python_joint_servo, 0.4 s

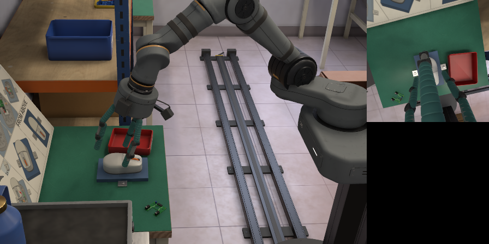R joints 33 -52 36 88 -21 44 -17, 675 47 72, 32 0 -95, 48 -86 16, 86. Torso joints 667. Camera 610 1131 851, -9 -84 -54, -100 8 4
arm.servo_j([0.581, -0.908, 0.635, 1.537, -0.362, 0.775, -0.292])
arm.gripper.move(0.086)
torso.move(0.667)

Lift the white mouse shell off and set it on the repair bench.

arm.servo_j([0.616, -0.947, 0.700, 1.564, -0.355, 0.666, -0.230])
